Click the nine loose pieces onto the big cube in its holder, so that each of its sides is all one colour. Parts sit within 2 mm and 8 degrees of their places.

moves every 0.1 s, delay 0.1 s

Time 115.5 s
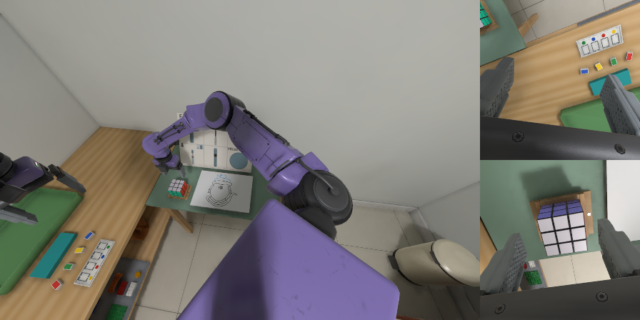C553 R421656352499600500599501486090e491557335 L385594288500600500435500424094e426513219 E450552

R501469504
R500485502
hold
hold
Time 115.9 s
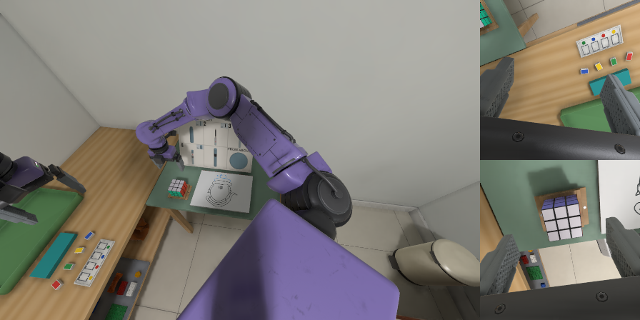C553 R421648353500600500599500486094e493553335 L385594287500600500435500424094e427513219 E450552

R500499500
hold
hold
hold
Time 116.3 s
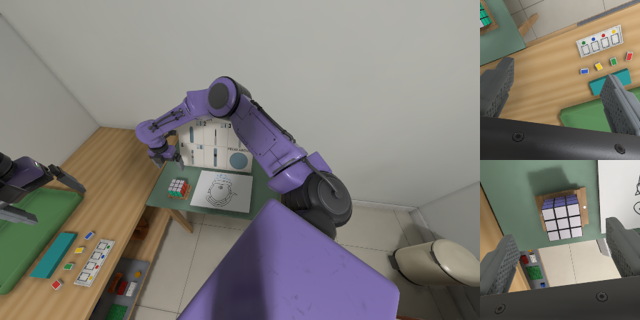C553 R421648353500600500599500486094e493553335 L385594288500600500435500424094e426513219 E450552

hold
hold
hold
hold
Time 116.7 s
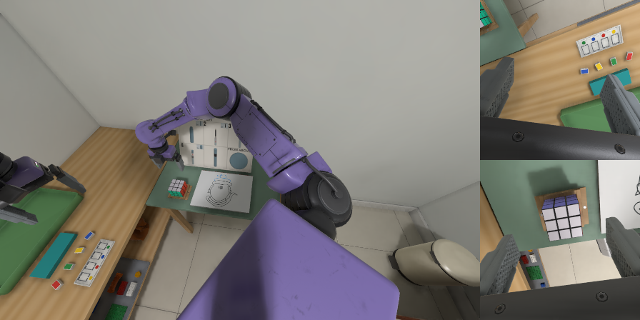C553 R421648353500600500599500486094e493553335 L385594288500600500435500424094e427513219 E450552

done
